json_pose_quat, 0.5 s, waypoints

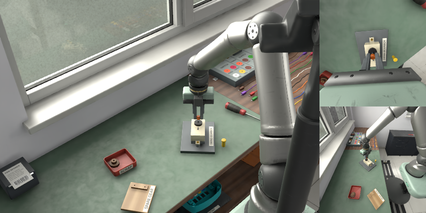R 503 -170 98, 0 0 -100, -73 -69 0, 13. Base. Camera -283 645 1026, 62 -49 -61, -66 -75 -6
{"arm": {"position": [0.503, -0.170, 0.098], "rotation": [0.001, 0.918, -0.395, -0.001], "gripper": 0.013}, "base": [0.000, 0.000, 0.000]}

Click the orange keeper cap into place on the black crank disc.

{"arm": {"position": [0.504, -0.170, 0.091], "gripper": 0.000}}
